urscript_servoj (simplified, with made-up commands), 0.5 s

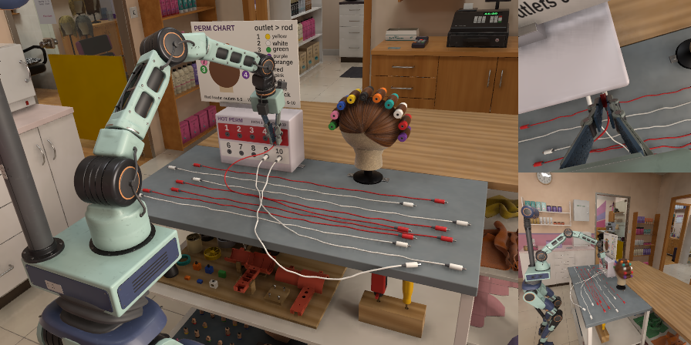R joints -7 47 -26 70 27 53 -23, 706 -76 140, 26 1 -97, 0 -100 -1, 12. Torso joints 317. Base. Camera -585 -711 702, 79 43 -43, 45 -89 -8
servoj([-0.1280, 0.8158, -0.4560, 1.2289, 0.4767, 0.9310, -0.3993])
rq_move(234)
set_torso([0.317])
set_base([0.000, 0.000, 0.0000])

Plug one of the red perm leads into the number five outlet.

servoj([-0.0247, 0.8497, -0.4295, 1.3229, 0.5314, 0.8175, -0.5562])
rq_move(255)
set_torso([0.318])
set_base([0.000, 0.000, -0.0002])
